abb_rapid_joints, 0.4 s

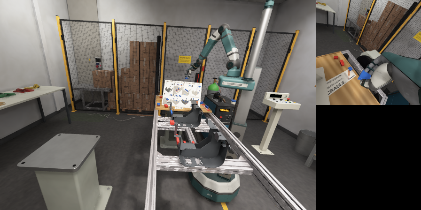R joints 26 21 129 -9 21, 517 -192 312, 16 16 -97, 74 -67 0, 23, tips 15 27 124, 21 65 125, 4 65 125. Torso joints 937. Base. Camera 103 1436 517, 41 -85 -34, -89 -45 5
MoveAbsJ [25.8,21.2,128.7,-9.1,21.1], vmax, fine, tool0;
g_MoveTo 22.6;
Set_thumb [15.3,27.0,124.4];
Set_index [20.7,64.5,125.3];
Set_middle [3.6,64.7,125.2];
Set_torso [936.7];
Set_base [0.0,0.0,0.0];

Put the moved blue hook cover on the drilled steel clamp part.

MoveAbsJ [12.2,23.3,125.2,-7.5,21.2], vmax, fine, tool0;
g_MoveTo 7.7;
Set_thumb [17.3,46.1,119.1];
Set_index [20.7,51.6,121.3];
Set_middle [3.9,58.4,123.0];
